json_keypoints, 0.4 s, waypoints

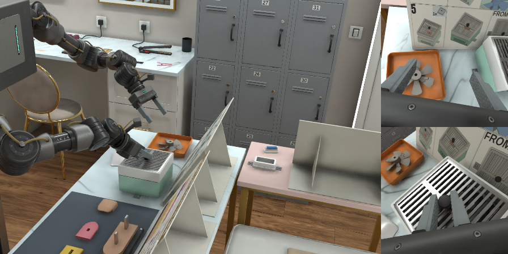R 591 103 125, 44 63 -64, 82 -57 0, 21. L 546 341 168, 72 -20 -67, -27 -96 0, 90. Camera 1083 -1203 917, -22 87 -44, 96 27 5
{"right": {"points": [538.4, 27.2, 202.0, 574.1, 114.3, 124.9, 607.7, 90.9, 124.9]}, "left": {"points": [459.9, 364.9, 247.8, 531.0, 287.7, 167.7, 560.7, 393.6, 167.5]}}

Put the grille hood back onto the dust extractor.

{"right": {"points": [537.4, 27.9, 199.7, 581.9, 108.0, 121.6, 598.3, 96.5, 121.7]}, "left": {"points": [459.8, 363.1, 248.3, 531.9, 286.9, 168.2, 560.2, 393.1, 168.1]}}
